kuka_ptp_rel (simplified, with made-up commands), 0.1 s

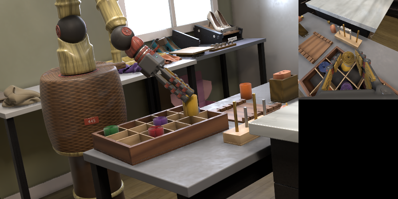R joints -12 6 58 79 85 31 58, 641 280 163, 35 60 -72, 86 -50 0, 51. Torso joints 280. Camera 2051 -202 498, -95 24 -23, 27 95 -14

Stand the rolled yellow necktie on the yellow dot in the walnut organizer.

PTP_REL {A1 -0.08, A2 -0.39, A3 0.70, A4 0.24, A5 0.62, A6 -0.04, A7 -0.95}
GRIP(46.7)
